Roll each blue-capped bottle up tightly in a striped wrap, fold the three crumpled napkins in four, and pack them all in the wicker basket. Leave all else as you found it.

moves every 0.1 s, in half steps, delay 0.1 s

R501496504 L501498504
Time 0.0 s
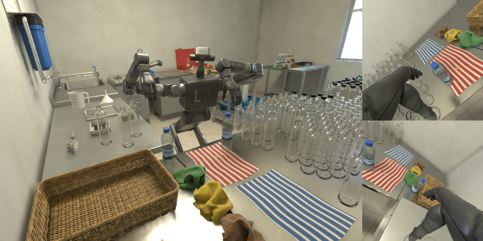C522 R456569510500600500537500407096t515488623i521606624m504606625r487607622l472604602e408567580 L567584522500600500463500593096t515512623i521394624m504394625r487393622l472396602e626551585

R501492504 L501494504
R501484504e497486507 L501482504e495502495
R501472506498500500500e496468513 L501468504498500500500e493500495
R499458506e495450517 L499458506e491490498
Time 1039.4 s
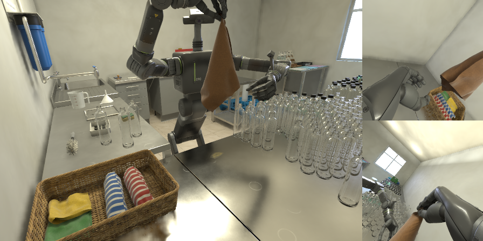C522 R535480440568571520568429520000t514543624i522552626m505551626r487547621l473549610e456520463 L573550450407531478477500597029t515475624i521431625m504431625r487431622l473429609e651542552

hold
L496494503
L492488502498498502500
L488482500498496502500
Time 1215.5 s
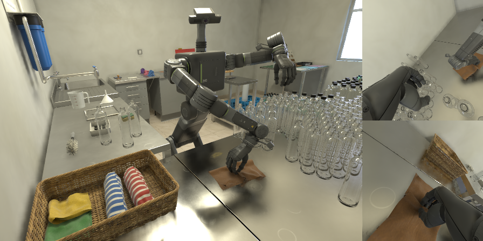C522 R562647440498600500406499465001t517545619i521560623m504563623r487563622l473565609e522558453 L622552490500600500483500599031t515476624i521430625m504430625r488430622l472428609e659524579

Rt499495502i500500501l500497500
R498500502500500502500t499494502i500501501m500500501r500498500
Rt500494502i500502501l500499500
R498500500t500495502i500502501r500499500l500499500
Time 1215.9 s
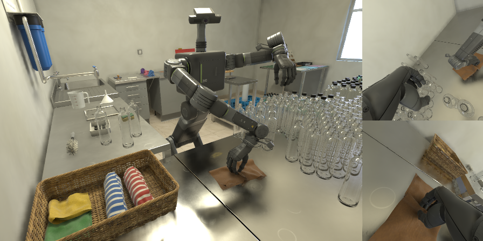C522 R562647440498600500406498465007t515539622i521559624m504562624r487559622l473561609e522558453 L622552490500600500483500599031t515476624i521430625m504430625r488430622l472428609e659524579

R498494500t500496502i500502501
R498488500t500496502i500502501
R498484500t500496501i500503501m500502501r500502500l500502500
R496484501500500498500t500496500r500505500l500505500
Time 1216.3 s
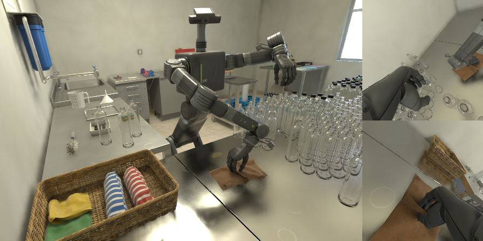C522 R562646441497600500406498465013t515534624i521561625m504562625r487558622l473560609e522557453 L622552490500600500483500599031t515476624i521430625m504430625r488430622l472428609e659524579

R496486501t500491500i500508500m500508500r500511500l500509500
R498488500t500497500i500502500m500502500r500505500l500505500
R498492500t500494500i500506500m500506500r500508500l500508500
Rt500491500i500509500m500509500r500510500l500511500
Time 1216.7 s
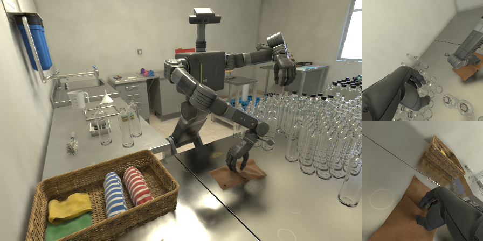C522 R562643441498600500406498465026t515527624i521567625m504567625r487567622l473568609e521556452 L622552490500600500483500599031t515476624i521430625m504430625r488430622l472428609e659524579

Rt500485500i500515500m500514500r501511500l500516500
Rt500487500i500512500m500512500r501511500l500510500
Rr500508500l500506500
hold
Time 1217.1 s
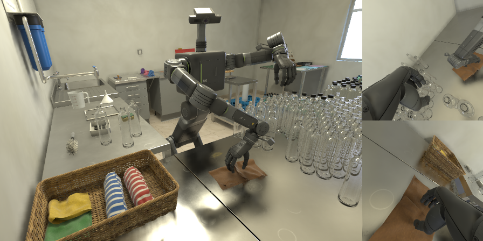C522 R562643441498600500406498465052t515514624i521580626m504580625r488579622l473583610e521556452 L622552490500600500483500599031t515476624i521430625m504430625r488430622l472428609e659524579

hold
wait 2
R498502500i500501500m500501500r500501500l500501500
R498506500500502500500t500499500i500502500r500502500l500502500
R500508500m500501500
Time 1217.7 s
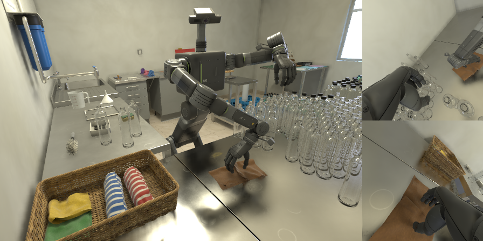C522 R562643441498600500406498465058t515510624i521583626m504583625r487584622l473585610e521556452 L622552490500600500483500599031t515476624i521430625m504430625r488430622l472428609e659524579

R500508500500502500500
R500508500
R498508500
R498508500
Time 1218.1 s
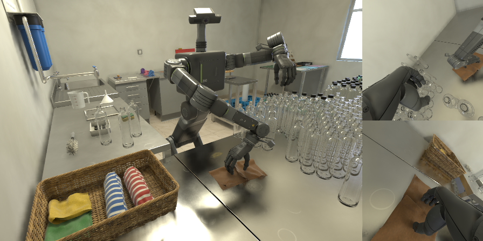C522 R563645440498600500406498466060t515510624i521584626m504584625r487585622l473587610e522557453 L622552490500600500483500599031t515476624i521430625m504430625r488430622l472428609e659524579

R498508500
R498504500
Rt500501500i500498500m500498500r500498500l500498500
Rt500505500m500499500r500494500l500494500
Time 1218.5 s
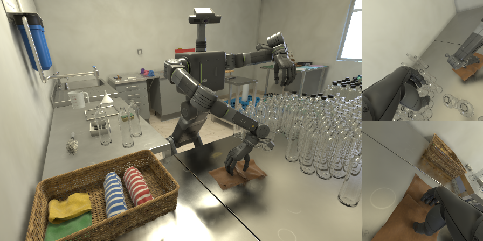C522 R563646440498600500406498466059t515510624i521584626m504584625r487585622l473587610e522558453 L622552490500600500483500599031t515476624i521430625m504430625r488430622l472428609e659524579

Rt501511500i500495500m500497500
Rt501519498i500492499m500495499r500495500l500496499
R496504501500500500500t502526496i500487499m500492499r500497500l500497500
Rt502523495i500487498m500491499r500495500l500495500
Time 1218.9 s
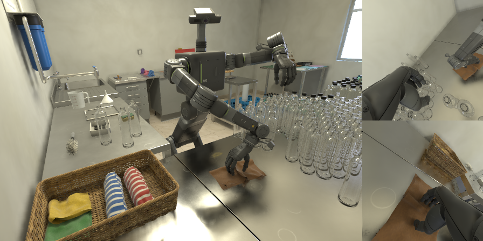C522 R563646440498600500406499466046t515519624i521579625m504581625r487579622l473581609e522558453 L622552490500600500483500599031t515476624i521430625m504430625r488430622l472428609e659524579

Rt501510498i500492499m500493499r500493500l500493500
Rt500500501m500495500r500493500l500493500
Rt499493503i500501501m500499501r500497500l499497500
Rt499486503i500505501m500502501r500502500l499502500
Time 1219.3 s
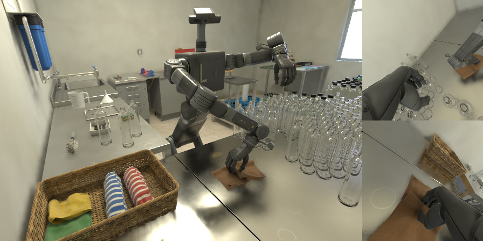C522 R563647440498600500406498466016t517538620i521567624m504571624r487572622l473573609e522558453 L622552490500600500483500599031t515476624i521430625m504430625r488430622l472428609e659524579

Rt499483503i500507502m500504501r500505500l500505500
Rt499485502i500507501m500504501
Rt499487502i500506501m500503501
Rt499489501m500501500l500501500
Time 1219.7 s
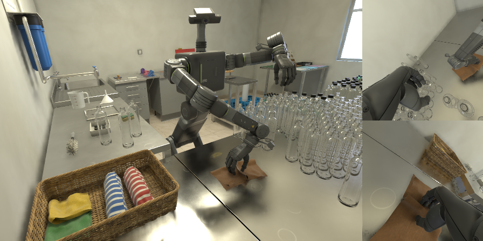C522 R563646440498600500406498466035t515524624i521573625m504574625r487575622l473577609e522558453 L622552490500600500483500599031t515476624i521430625m504430625r488430622l472428609e659524579

Rt500491501i500501500
Rt500498501i500497500m500497500r500497500l500498500
Rt501507499i500496499m500498499r500494500l500494500
Rt501516497i500493498m500497499l500495500
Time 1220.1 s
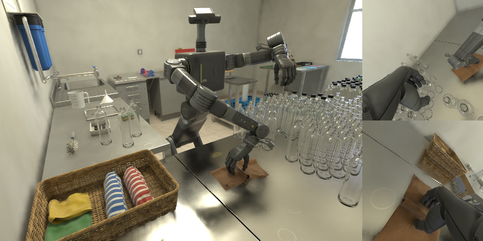C522 R563646440499600500406499466043t514517625i521575626m504575625r487575622l473577609e522558453 L622552490500600500483500599031t515476624i521430625m504430625r488430622l472428609e659524579

Rt502523495i500490498m500496499l500497500
Rt502516497i500493499r500498500l500498500
Rt501506499m500497500r500497500l500497500
Rt500498502i500499501m500498501r500496500l500495500
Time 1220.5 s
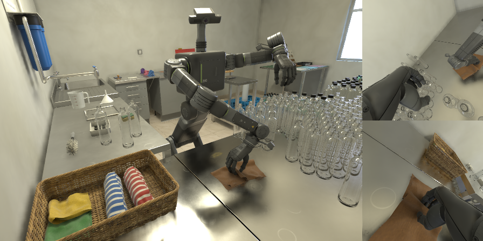C522 R563647440499600500406499466015t516538621i521566624m504570624r487570622l473572609e522558453 L622552490500600500483500599031t515476624i521430625m504430625r488430622l472428609e659524579

Rt499495502i500500501r500496500
Rt499497501i500499500m500498500r500496500l500496500
Ri500499500m500498500r500496500l500497500
Rt500500501m500498500
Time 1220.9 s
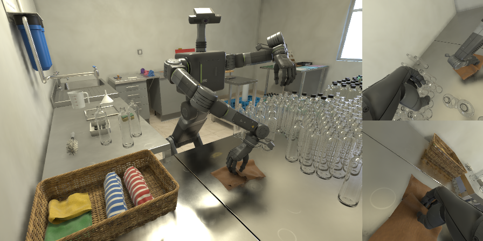C522 R563647440498600500406498466016t516535622i521565624m504567624r487565622l473567609e522558453 L622552490500600500483500599031t515476624i521430625m504430625r488430622l472428609e659524579

Rt501506499i500496500m500497500
R498500502500500500500t501514495i500492498m500495499l500499500
R498500502500500502500t502521491i500488496m500493498r500499500l500498500
R498500500i500489496m500493498r500498500l500497500
